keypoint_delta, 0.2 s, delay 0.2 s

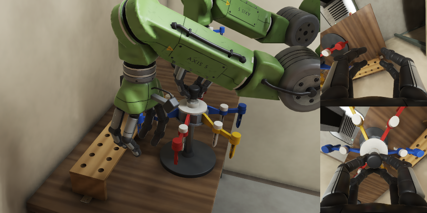R 99 423 772, 0 100 -2, -96 0 -27, 16, tips 19 -14 146, 18 18 145, -18 5 144, -18 -5 144. L -29 415 533, 0 100 0, -70 0 -72, 31, tips 18 23 147, 18 -24 147, -18 -23 146, -18 23 147. Base. Camera 647, 2 52 85, 100 -3 0

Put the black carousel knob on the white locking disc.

R500514501487500496515500504t500524487i500467482m500469479r500530480 L501500500502500503496500497t500501500i500501499m500500500r500500500 B500500500
